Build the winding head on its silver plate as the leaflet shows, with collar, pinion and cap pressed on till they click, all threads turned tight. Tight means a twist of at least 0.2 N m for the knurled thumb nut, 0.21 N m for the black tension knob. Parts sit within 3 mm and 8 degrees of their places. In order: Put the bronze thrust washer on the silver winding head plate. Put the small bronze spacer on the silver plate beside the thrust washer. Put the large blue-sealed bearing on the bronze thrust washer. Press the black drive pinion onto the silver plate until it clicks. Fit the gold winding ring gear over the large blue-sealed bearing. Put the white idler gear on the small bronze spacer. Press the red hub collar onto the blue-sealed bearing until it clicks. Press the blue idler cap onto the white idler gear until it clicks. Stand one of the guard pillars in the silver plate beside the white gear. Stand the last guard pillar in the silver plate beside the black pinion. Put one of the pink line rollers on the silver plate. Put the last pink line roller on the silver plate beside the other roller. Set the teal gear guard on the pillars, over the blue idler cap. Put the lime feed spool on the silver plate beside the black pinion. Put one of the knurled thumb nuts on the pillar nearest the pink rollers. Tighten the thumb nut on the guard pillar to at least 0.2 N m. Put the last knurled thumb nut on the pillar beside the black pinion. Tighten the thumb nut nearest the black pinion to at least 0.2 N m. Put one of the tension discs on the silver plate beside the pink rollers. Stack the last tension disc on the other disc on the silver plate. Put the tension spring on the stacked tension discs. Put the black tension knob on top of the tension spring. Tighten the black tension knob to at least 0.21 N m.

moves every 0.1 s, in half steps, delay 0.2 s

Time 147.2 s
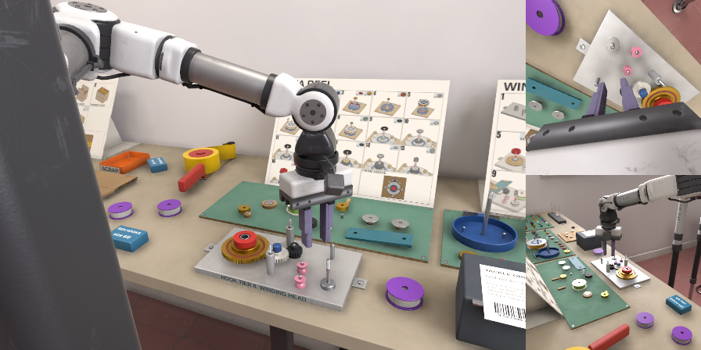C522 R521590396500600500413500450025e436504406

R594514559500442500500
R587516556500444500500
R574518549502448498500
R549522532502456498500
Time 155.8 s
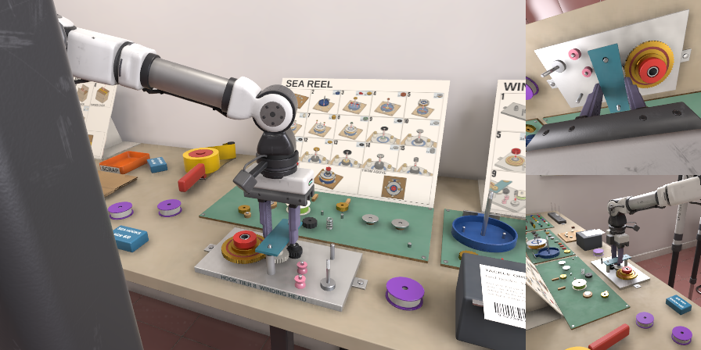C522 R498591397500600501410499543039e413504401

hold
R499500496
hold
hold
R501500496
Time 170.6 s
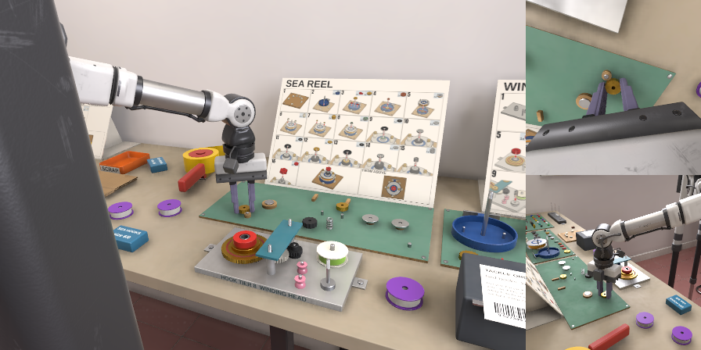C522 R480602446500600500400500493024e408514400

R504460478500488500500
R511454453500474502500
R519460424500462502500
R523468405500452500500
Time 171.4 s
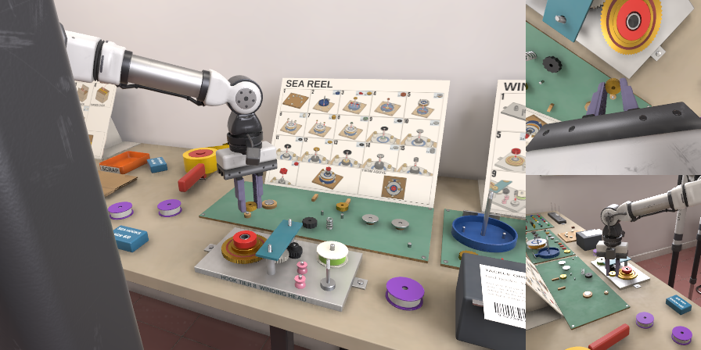C522 R486588418499600500416500446024e404502397

R525476393498438500500e508480500
R527476393498440500500e514482503
R526480401498442500500e520480504
R521488414500448500500
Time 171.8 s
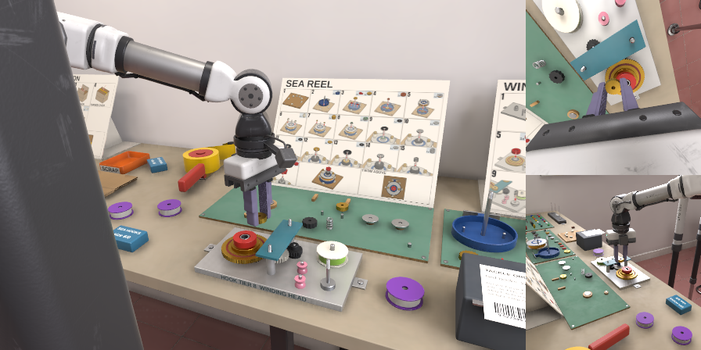C522 R491584399500600500442500419024e406496396

R513502445500458500500
R505514474498468500500
R501514494498482500500
hold
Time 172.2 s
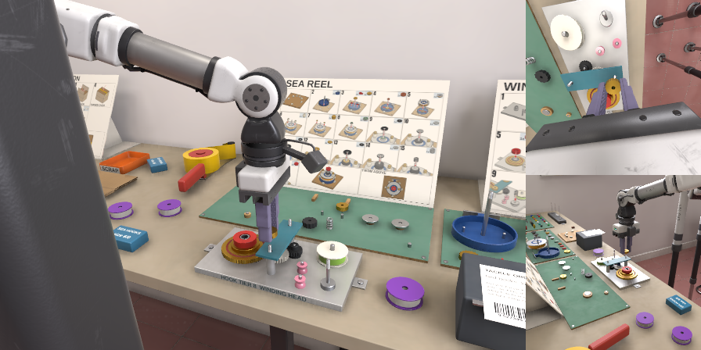C522 R493584386500600499471499404024e410494397

hold
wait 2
R500502500
R500506500
R500510500
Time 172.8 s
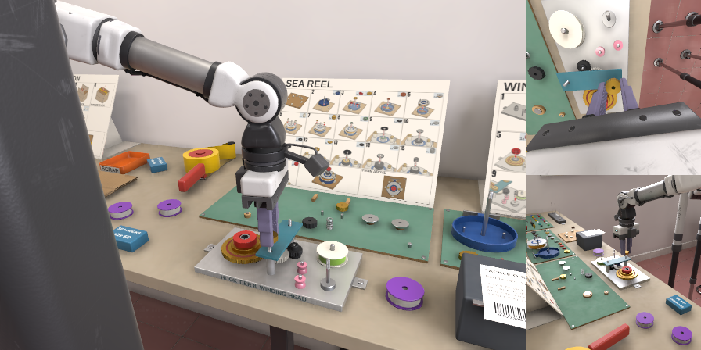C522 R494585386500600500472500404024e410495398

R500512500
R500512500
R500512500
R500510500
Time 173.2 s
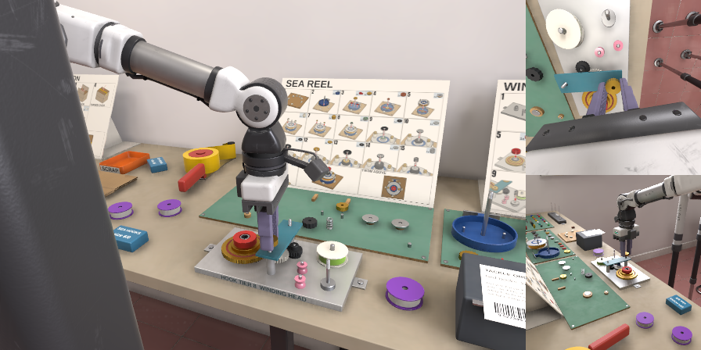C522 R494587386500600500472500404024e410496398

R500506500
hold
hold
R500502500500544500500
R500502500500590500500
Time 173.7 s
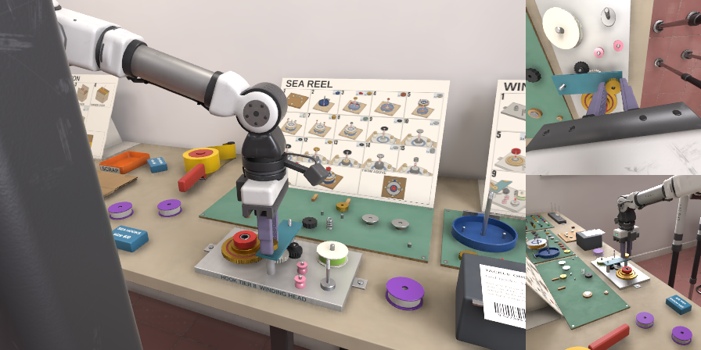C522 R493588386500600500472499404024e411497398

R500502500500614500500
R500502500500618498500
R500502500500618498500
R500502500500618500500
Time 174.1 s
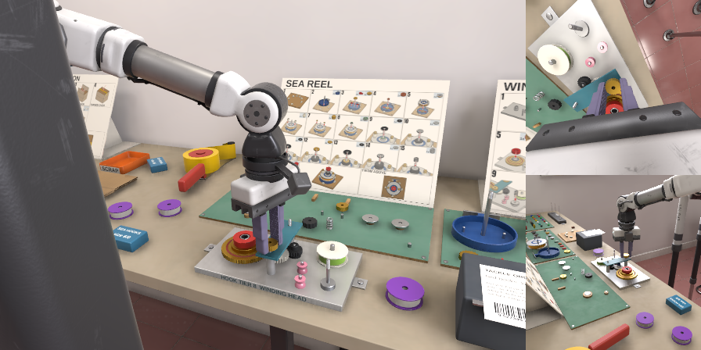C522 R493588386500600499417499445024e411497398

R500502500500618500500
R500502500500616500500
R500502500500616500500
R500502500500616500500
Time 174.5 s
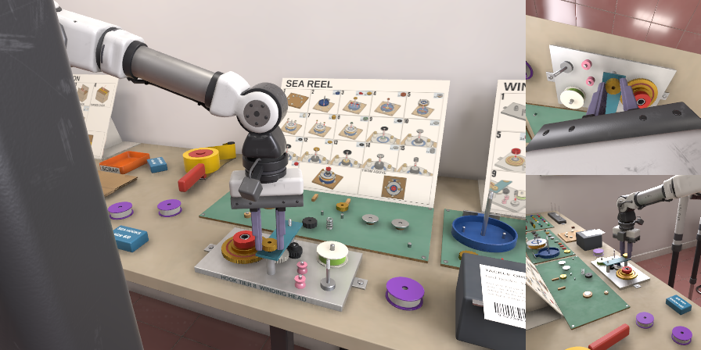C522 R493588386499600500406499533024e411497399

R500502500500618500500
R500502500500616500500
R500502500500616498500
R500502500500610498510
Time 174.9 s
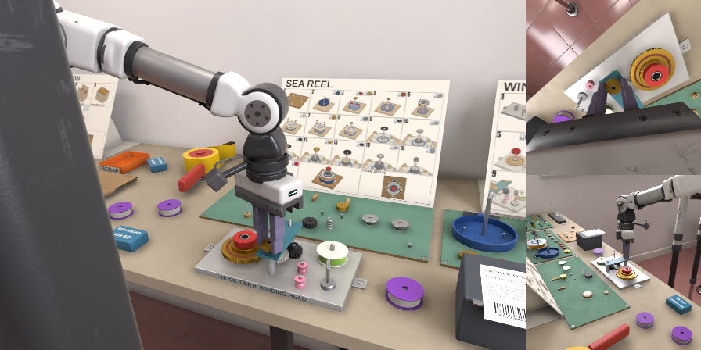C522 R493588386499600500460500592024e411497399

R500502500500572500509
hold
R500502500500504500500
hold
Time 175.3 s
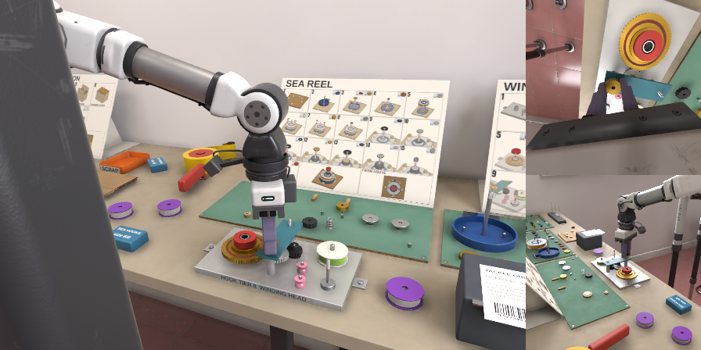C522 R493589386499600500501500600033e411498399

hold
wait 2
R500500500500450500500
R500500500500400500500
R500500500500376500500
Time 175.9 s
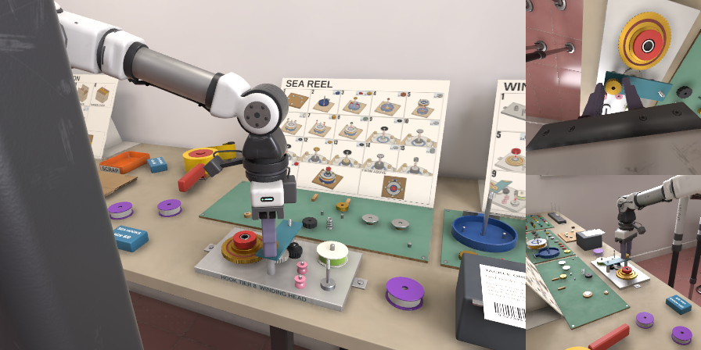C522 R493589386499600500499500600033e411498399

R500500500500374500500
R500500500500374500500
R500500500500374500500
R500500500500374500500
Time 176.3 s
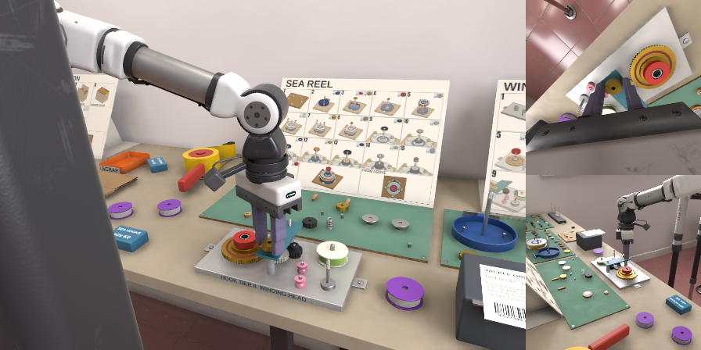C522 R493589386499600500423499564033e411497399

R500500500500374500500
R500500500500374500500
R500500500500372500500
R500500500500372500500
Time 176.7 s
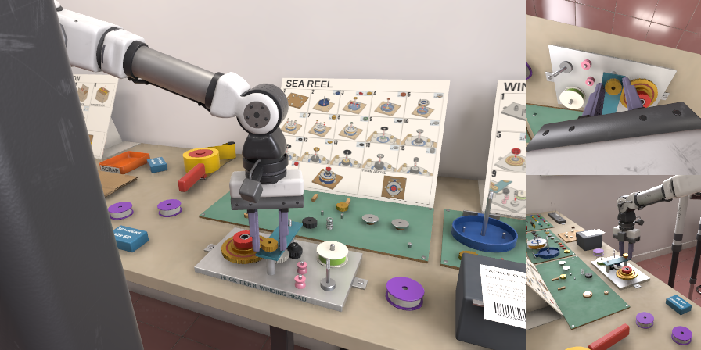C522 R493589386499600500404499470033e411497399

R500500500500374500500
R500498500500374500500
R500498500500374500500e498502500
R500500500500374500500
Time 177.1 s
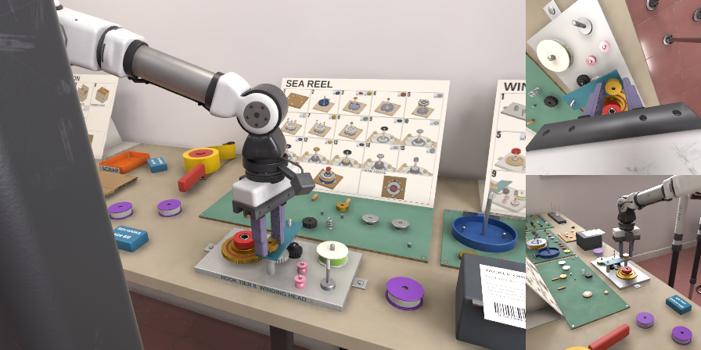C522 R493589386499600500453500412033e411496398

R500500500500374500500
R500500500500374500500
R500500500500374500500
R500500500500372500500e500502500
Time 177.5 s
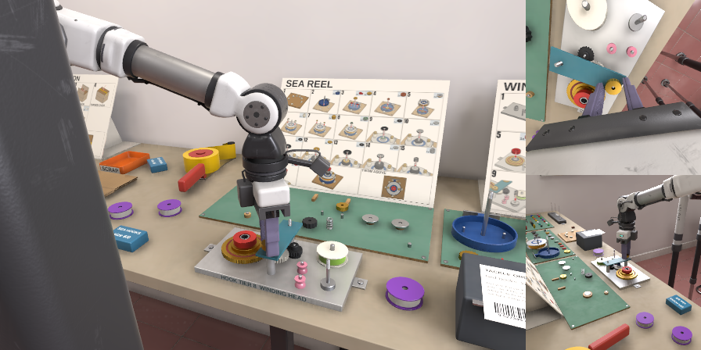C522 R493588386500600500539500408033e411496398

R500500500502372500500
R500500500502374500500
R500500500500374500500
R500500500500374500500
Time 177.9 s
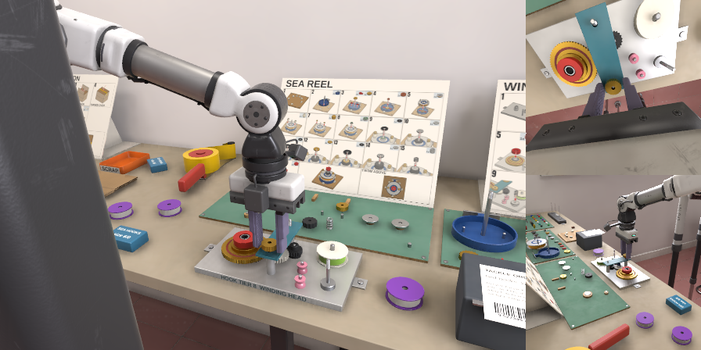C522 R493589386500600501596501473033e411496398

R500500500500374500500
R500500500500374500500
R500500500500382500467e498506502
R500500500500422500500
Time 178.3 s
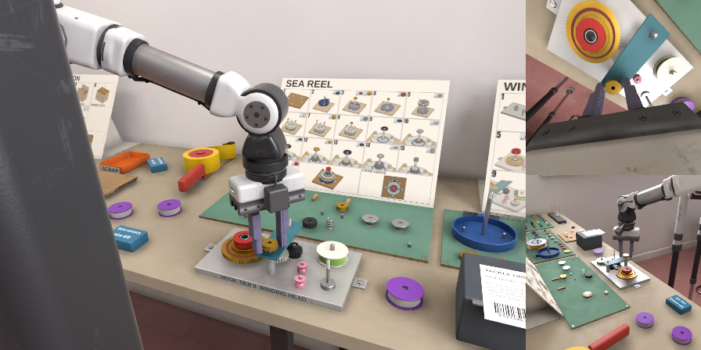C522 R493588386499600501582500558033e411496398

R500500500500468500500
hold
hold
hold
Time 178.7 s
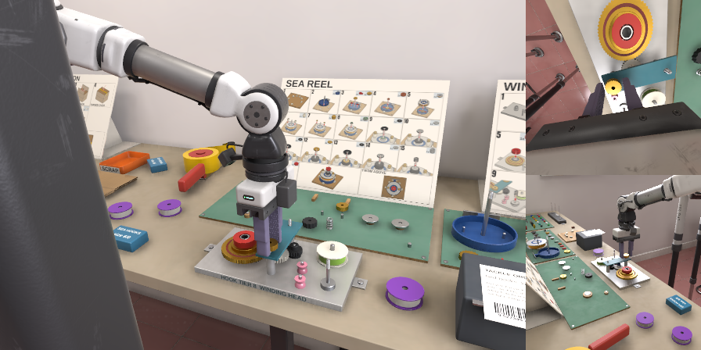C522 R493588386499600500547500588025e411496399

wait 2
R500500500500550500500
R500500500500600500500
R500500500500624500500
R500500500500626500500
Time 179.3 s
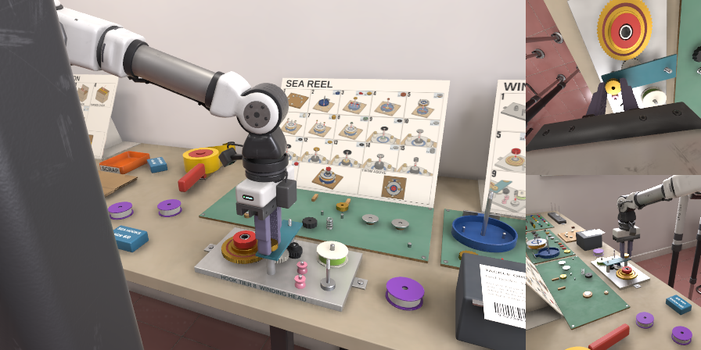C522 R493588386499600500566500575024e411496399

R500500500500626500500
R500500500500628500500
R500500500500628500500
R500500500500626500500
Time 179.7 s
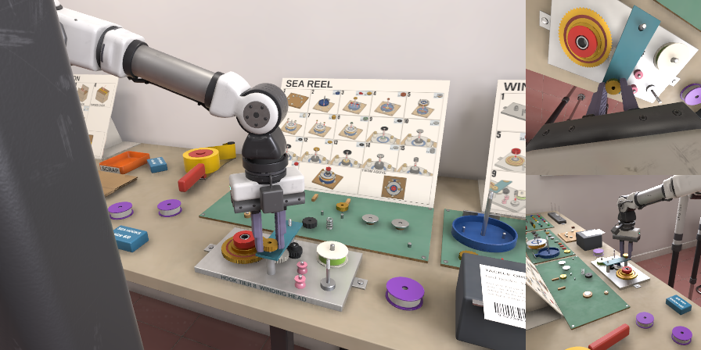C522 R493589386500600501600500497024e411497399

R500500500500626500500
R500500500500628500500
R500500500500628500500
R500500500500626500500
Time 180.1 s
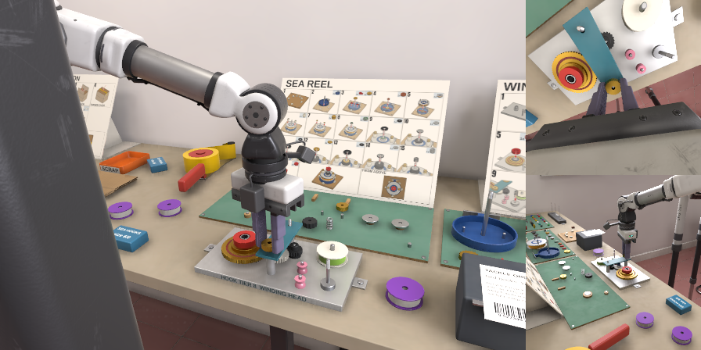C522 R493589386500600500560500420024e411497398

R500500500500626500500
R500500500500628500500
R500500500500628500500
R500500500500626500500
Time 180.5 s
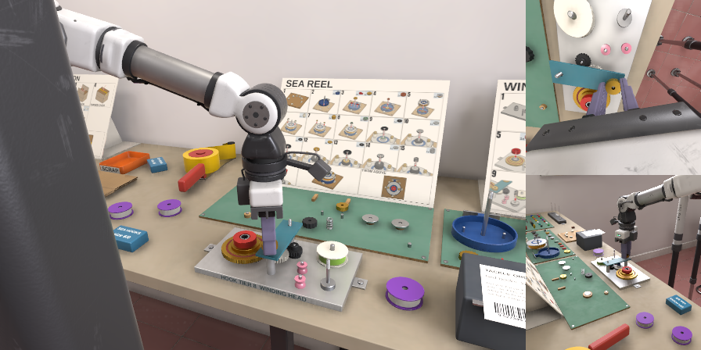C522 R493589386500600500475500403024e411497399

R500500500500626500500
R500500500500628500500
R500500500500628500500
R500500500500626500500
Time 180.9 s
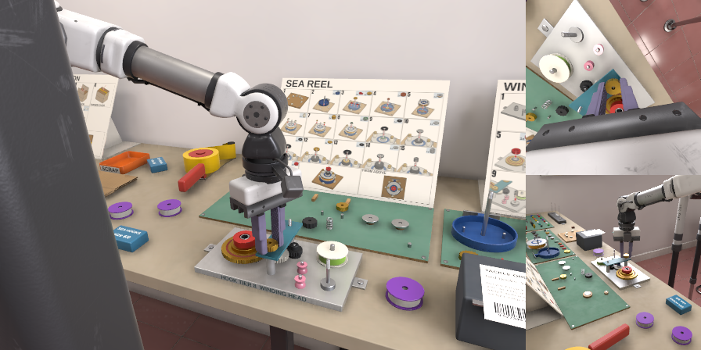C522 R493589386499600500409499459024e411497399

R500500500500626500500
R500500500500628500500
R500500500500628500500
R500500500500626500500
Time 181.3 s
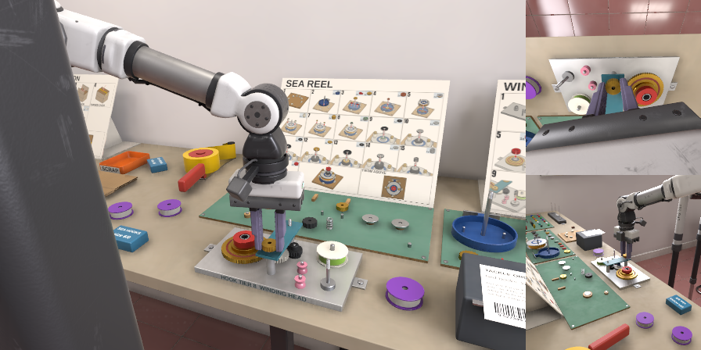C522 R493589386499600500411499545024e411497399

R500500500500626500500
R500500500500620500510
R500500500500578500509
R500500500498532500500
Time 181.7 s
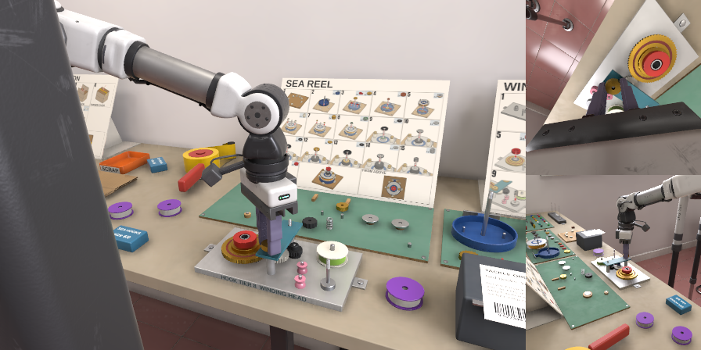C522 R493589386499600500489499599024e411497399

hold
hold
hold
hold
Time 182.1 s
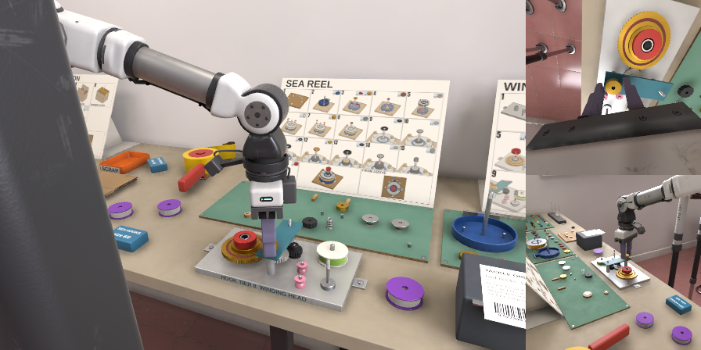C522 R493589386499600500503500600033e411497399

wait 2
R500500500500450500500
R500500500502400500500
R500500500500376500500
R500500498500374500500
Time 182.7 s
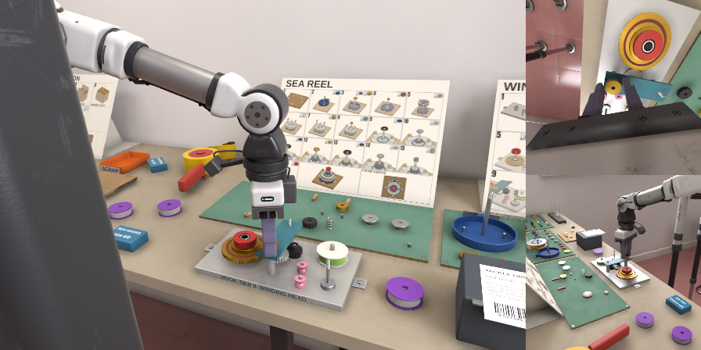C522 R493589386499600500481500598033e411497399

R500500500500374500500
R500500500500374500500
R500500500500374500500
R500500500500372500500e498504500
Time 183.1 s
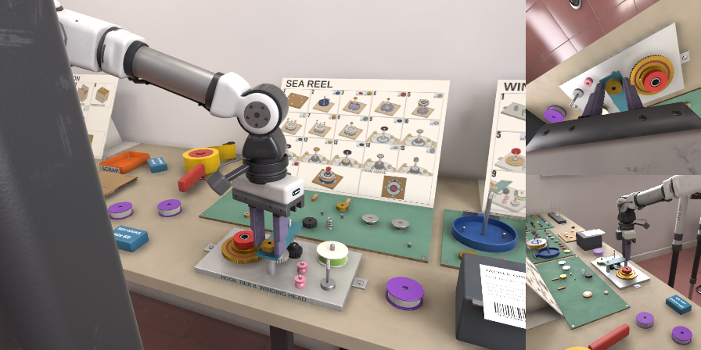C522 R493589386499600500412499548033e411497399

R500500500500372500500
R500500500500374500500
R500500500500374500500
R500500500500374500500
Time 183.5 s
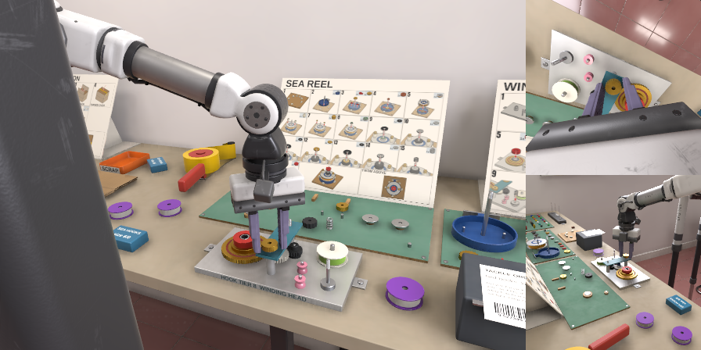C522 R493589386500600500408500461033e411497399

R500500500500374500500
R500500500500374500500
R500500500500374500500
R500500500500374500500e494506501
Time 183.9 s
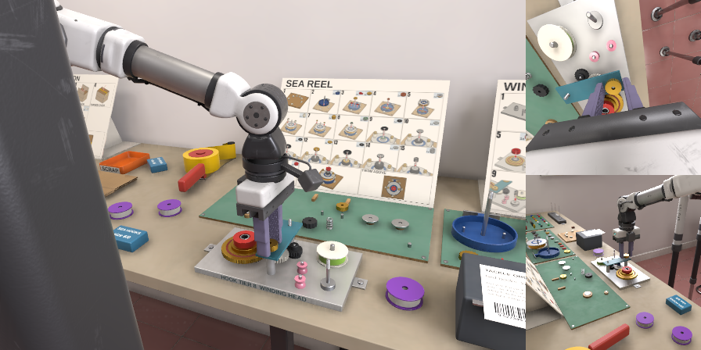C522 R493589386500600500472500404033e411497399

R500500500500372500500
R500500500500372500500
R500500500500374500500
R500500500500374500500
